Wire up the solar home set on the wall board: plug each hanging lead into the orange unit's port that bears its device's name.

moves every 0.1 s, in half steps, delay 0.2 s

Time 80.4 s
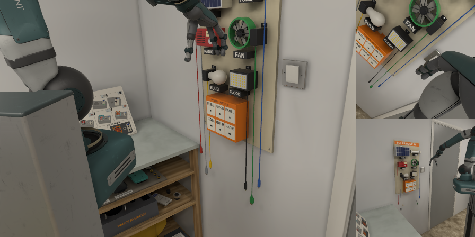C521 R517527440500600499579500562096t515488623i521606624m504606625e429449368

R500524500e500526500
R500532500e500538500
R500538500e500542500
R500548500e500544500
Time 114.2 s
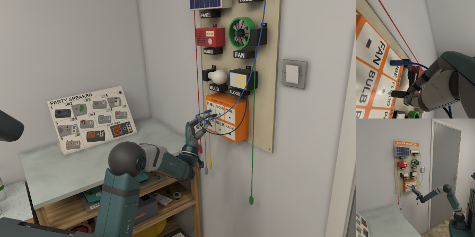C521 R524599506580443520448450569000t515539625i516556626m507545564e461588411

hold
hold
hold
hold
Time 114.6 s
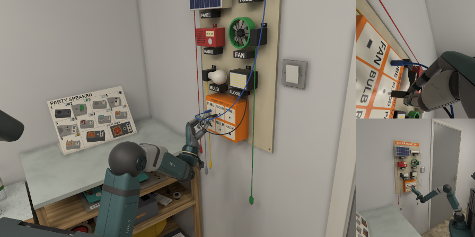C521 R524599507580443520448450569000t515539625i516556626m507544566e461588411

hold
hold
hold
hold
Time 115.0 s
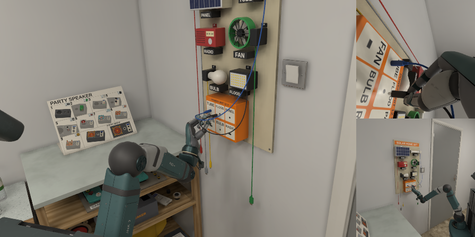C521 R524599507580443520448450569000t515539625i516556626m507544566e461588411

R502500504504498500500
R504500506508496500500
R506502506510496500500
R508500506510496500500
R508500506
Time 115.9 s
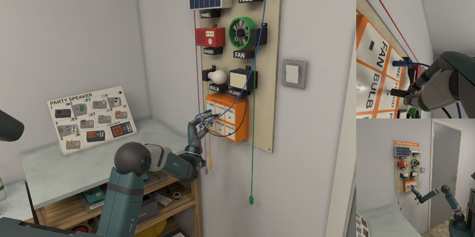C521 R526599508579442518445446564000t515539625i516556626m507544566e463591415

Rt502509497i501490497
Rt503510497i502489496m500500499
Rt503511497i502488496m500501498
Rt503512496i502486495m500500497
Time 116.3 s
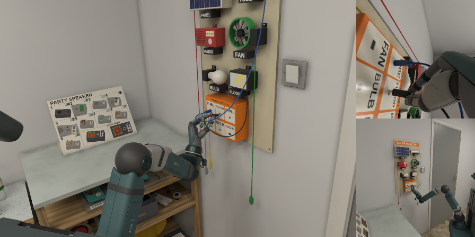C521 R526599508579442518445445564000t513540624i516557627m507544566e464591416

R502502502500498502500m500500498
R498504498m500500498
R494502496500500500500
R490500494502502496500
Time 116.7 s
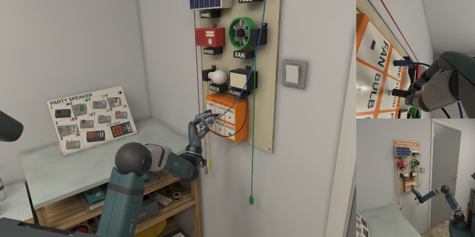C521 R526599508579442518445445563000t513540624i516557626m507544564e464591416

R490500494506504492500
R494504498510508488500t502511497i502488496
R500504502512510486500t502507498i502491497m500500501
R502504504510508488500i501492498m500500502
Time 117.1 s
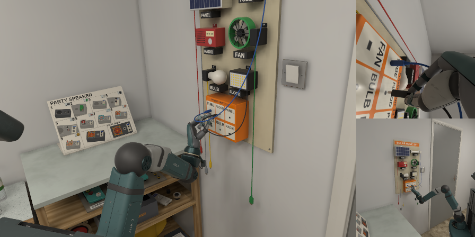C521 R525600507577439515444445563000t514540625i516556626m507545563e464592417

R502502502m500499503
R500500500502502498500t501507498
Rm500500502
hold
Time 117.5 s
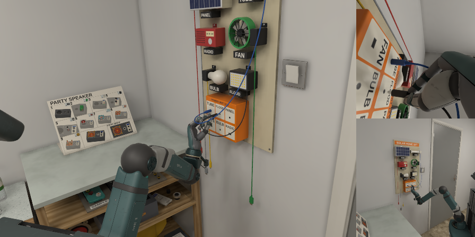C521 R525600508574433508444446562000t514539625i516557627m507544565e466595421

hold
hold
hold
R504500502504498500500
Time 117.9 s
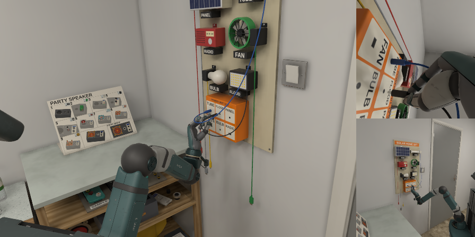C521 R525600507574433508444446562000t514539625i516556627m507544567e466595421

R508500504506496500500
R510500506504496500500
R508498504502498500500
R508500506
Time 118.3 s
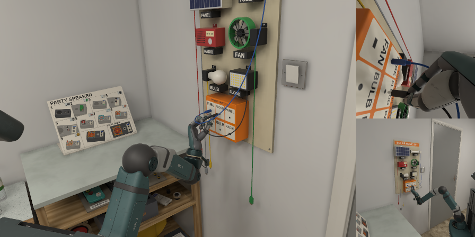C521 R526600508573433508443444560000t514539625i516556627m507544567e467596422

R510502506
R510502506t502508498i501491497
Rt503509497i502489496
Rt503510497i502488496m500500499
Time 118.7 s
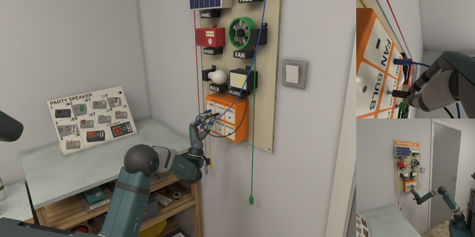C521 R526600509573433507442444559000t513540625i516557627m507544567e468597423

Rt503511497i502487496m500500498
R508500502t504512496i503485495m500500497
R506500500
R502500498
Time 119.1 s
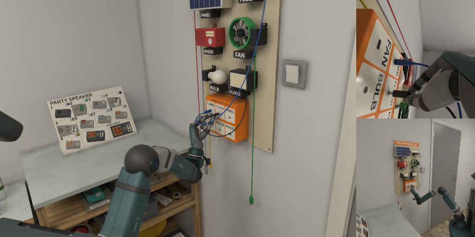C521 R526600509573432507442444559000t512541624i516558627m507545566e468597423

R498500496498500502500i502485495m500500499
R496500494496500502500
R496498494492500504500
R496496498490500506500
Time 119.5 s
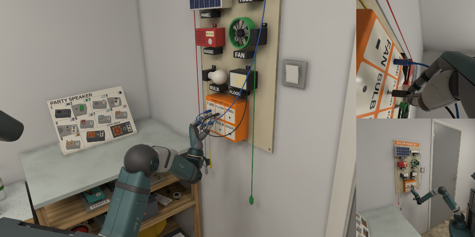C521 R526601508574433508442444559000t514541625i517557627m507545564e467596422

hold
hold
hold
hold
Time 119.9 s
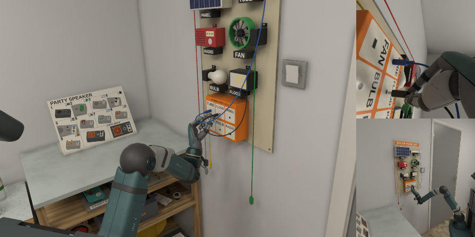C521 R526600508576436511444445562000t514540625i516557627m507545563e466594419

hold
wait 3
R500500500504496502500
R502500500508492502500
R504500500506492502500
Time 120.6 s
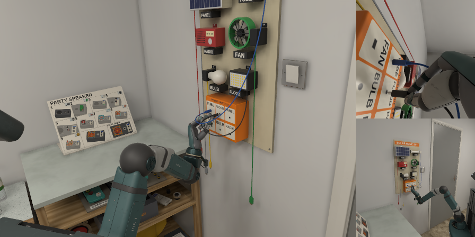C521 R526600508576436512444445562000t514540625i516557627m507545563e466594419

R506500502
R508500504502500500500
R510502506
R508502506
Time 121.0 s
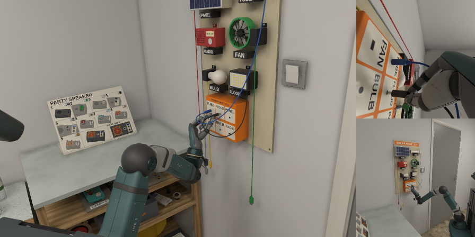C521 R526600508576436512442442557000t514540625i516557627m507545563e467595421

hold
hold
hold
hold
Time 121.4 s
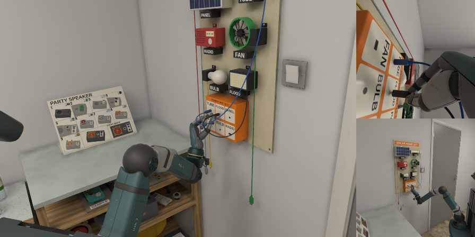C521 R527600509576436512442442557000t513541624i516557627m507545563e467595421

hold
hold
hold
hold
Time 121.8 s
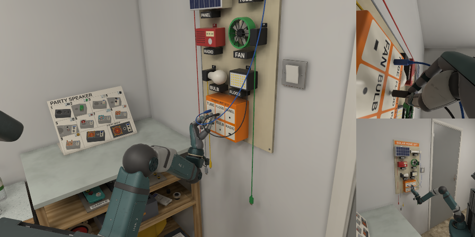C521 R527600509576436512442442557000t513541624i516557627m507545563e467595421

R508502504
R512504506
R514506508
R516506508
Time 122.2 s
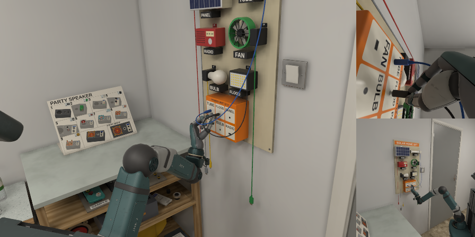C521 R527600509576436511442442557000t513541624i516557627m507545563e468596422

R518506510
R520504510
R516504506
R512506504498500502500
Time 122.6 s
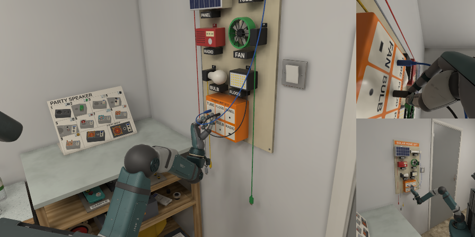C521 R529601510576436511442442557000t512541624i516558627m507545563e468596423

R504502500
R496498498
R496496498
hold
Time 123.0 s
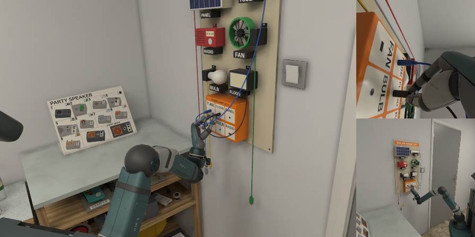C521 R528601510576436512442442557000t513541624i516558627m507545563e468596423

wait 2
R498500500500500500500t502509497i502488496
Rt501498499i500499498m500500502
Rt501486500i499510499m499499508
Rt501483500i499515499m499499510
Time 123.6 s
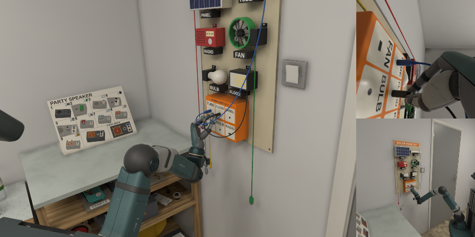C521 R528600510576436512442442557000t514540625i516557627m507545563e468596422

Rt501484500i499514500
Rt500492500i499507500m500499503
Rt500498500m500500502
hold
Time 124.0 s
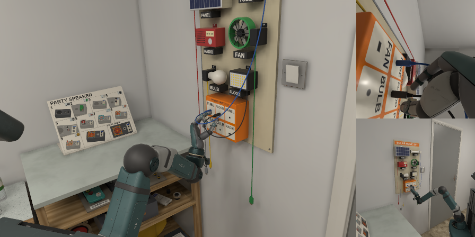C521 R528600510576436512442442557017t515525625i516569625m506543573e468596422

hold
R500500498
R498504498
R494510498
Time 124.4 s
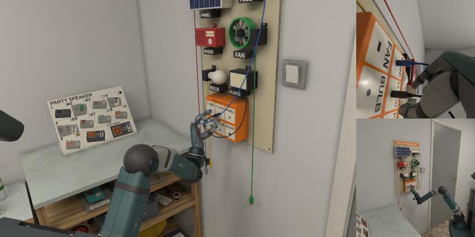C521 R528600510576436512442442557020t515522625i515571625m506543574e468596422

R488522498500498500500
R484530498
R482542498498496502500
R478554498496496502500
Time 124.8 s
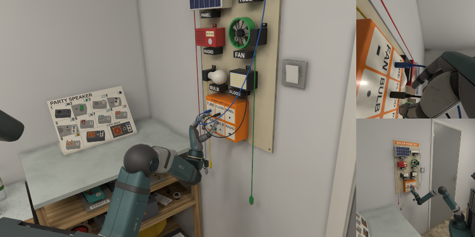C521 R526604509576436513442442557020t515522625i515571625m506543574e467596422

R474568505488492508500
R472578515478488516500
R474574523468486525500
R481560530461486529500
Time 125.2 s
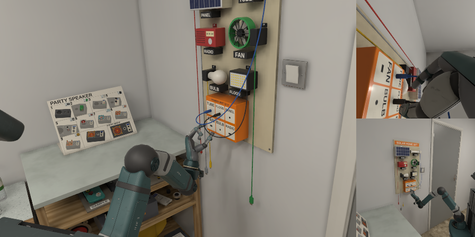C521 R520618511579443523442443558020t515522625i515571625m506543574e467597425

R489542536459486531500
R493532540459488533500
R493526540457488535500
R493518542457490535500
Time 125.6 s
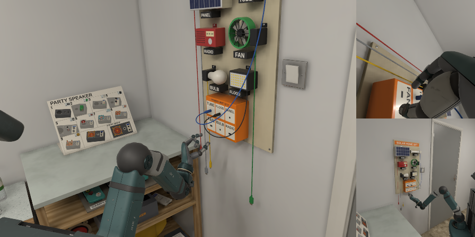C521 R518629518585466541447448567020t515522625i515571625m506543574e463594421

R495514544457492535500
R495514548457492535500
R493512548459494535500
R491508550459494535500
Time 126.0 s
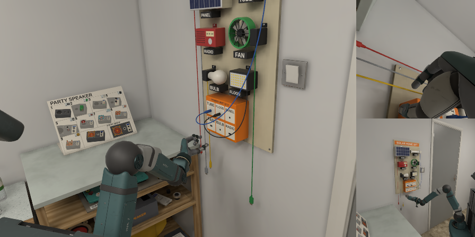C521 R517635528585506552454460580020t515522625i515571625m506543574e457588412

R491508552457496537500
R489508554457498537500
R487512556457498535500
R485514558457500535500
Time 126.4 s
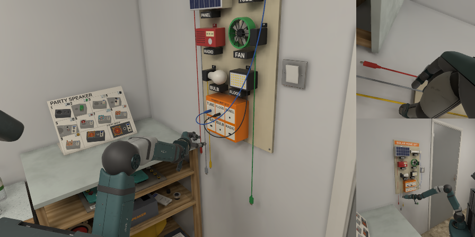C521 R516638537579538548460472587020t515522625i515571625m506543574e456587412

R485512554459502533500
R487510546465502527500
R487508538470502521500
R489506528478502516500
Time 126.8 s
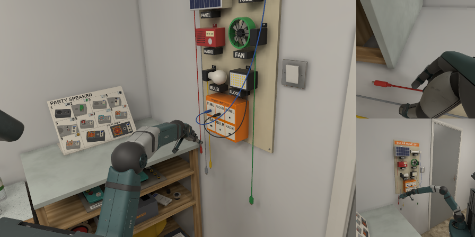C521 R513642548566568532465491593020t515522625i515571625m506543574e459593422

R492504518486502510500
hold
hold
hold
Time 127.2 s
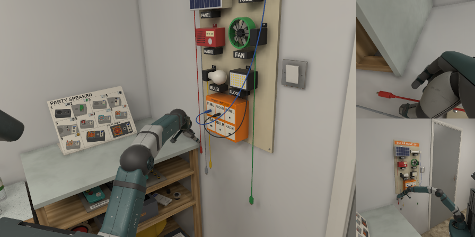C521 R511643553559578521466500594020t515522625i515571625m506543574e462602433

hold
R502512502t500506500i500494500
R506526506
R510544514t500503500i500498500
R514552516500502500500t501507499i501494499m500500499
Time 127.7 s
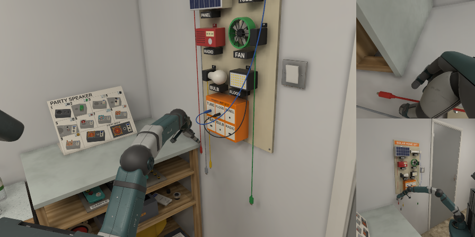C521 R511644553559578521466500594019t515524625i515570626m506543574e462602433

R518544516t500501500i500499500m500501500
R518530512500502500500
R516516510m500500501
R512508506500502500500
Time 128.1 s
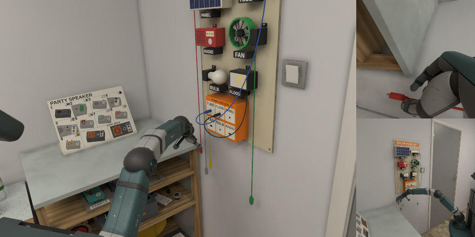C521 R515654556559578520467500595010t515530624i516565625m506544574e465607437

R508502502
hold
hold
hold
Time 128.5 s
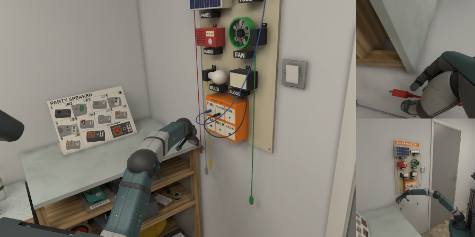C521 R517656557559578520468500595011t515529625i515566626m506543575e466608438

Rt500506500i500494500
R498502500
Rt500506500i501494500
Rt500505500i501494500
Rt500505500i501494500
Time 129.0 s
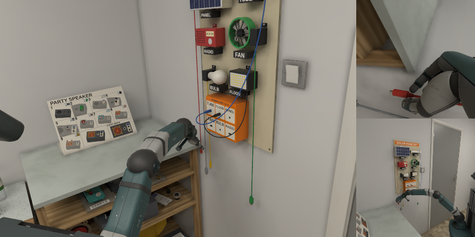C521 R517656557559578520468500595004t515533625i515561626m506543575e466608438

Rt500505500i501494500
Rt500502499i500497499
Rt501506497i501493497m500500497
hold
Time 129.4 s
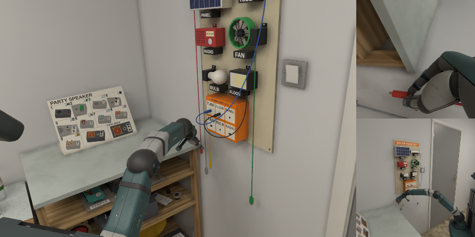C521 R517656557559578520468500595000t515537625i516557627m506543575e466608438

Rt501508498i501493498m500500497
Rt500506499i500495499m500500497
Rm500500497
R500498500i501494498m500500497
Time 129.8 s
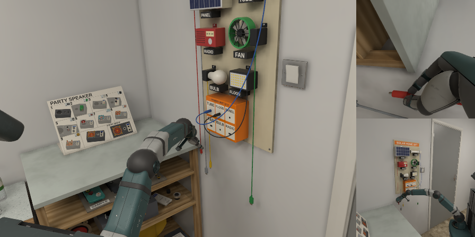C521 R517656557559578520468500595000t515538624i516556626m506544571e466608438

R494492490506498496500
R488486478514496492500
R483478460524496486500
R485474446530496479500m500500499
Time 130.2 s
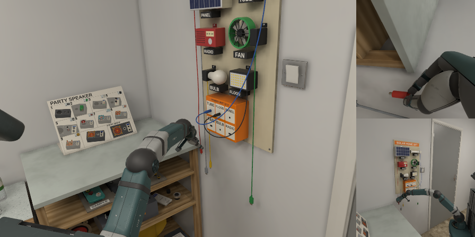C521 R516655556561576522468498595000t515537625i516555626m506544568e465607437

R491468430534496475500t501507498i501493498
R496464420535498471500t501508498m500500498
R502466416537500467500t501509497i501491497m500501498
R506466416537502467500t501510497m500500497
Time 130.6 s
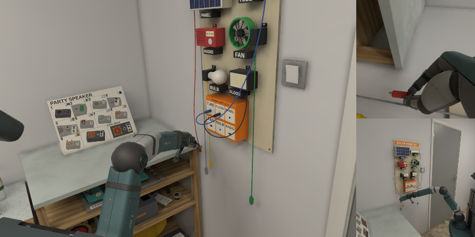C521 R514648545571559539463483591000t515537625i516555626m506544567e459594422

R510466418537504467500i502489496m500500497
R512466418537506467500t501510497m500501497
R512466418537508467500i502489496
R514464420537510465500
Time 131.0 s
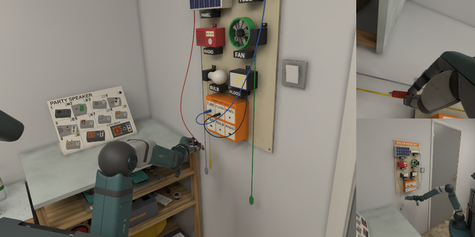C521 R515638526583524551458466584000t515538625i516555626m506544564e455585406

R514462424537512465500
R517462428537512467500
R519458432537514467500
R523452436537516467500
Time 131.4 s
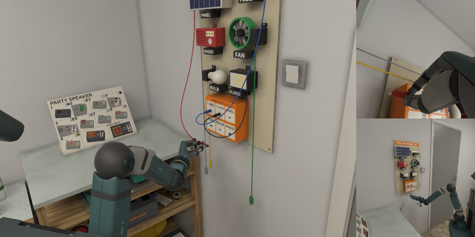C521 R517630511588494548455456578000t515538625i516555626m506545563e454584403

R527444441537516467500
R531438449537516469500
R539432463531516473500
R544430479526514477500
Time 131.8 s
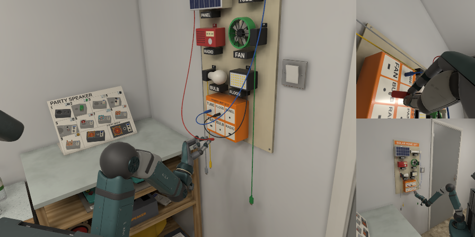C521 R521618498587463533451447570000t515538625i516555626m506545563e457585405

R540436493518512484500t501509497i502491497
R534448501512508490500t501508497i501492497
R526464507t500505498i500495498m500499501
R520476512m500499502
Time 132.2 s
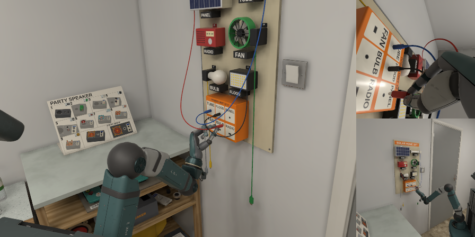C521 R529603493583446517450443565000t515538624i517555626m506545563e462587407

R510488508m500499503
R504496504
hold
R500500500
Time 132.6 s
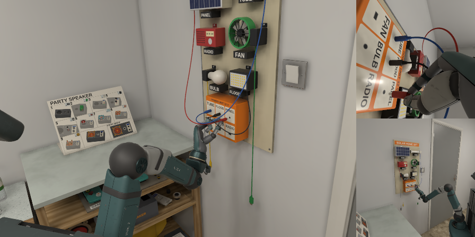C521 R532600495583446516450443565000t515537624i516555626m506544566e462587407

hold
Rm500500501
hold
hold
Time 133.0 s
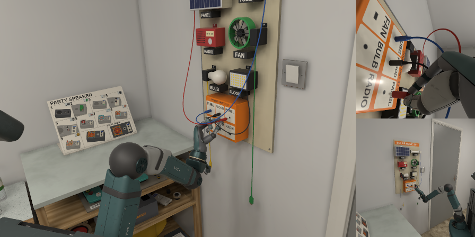C521 R532600495583446516450443565000t515537624i516555626m506544566e462587407

hold
hold
hold
hold
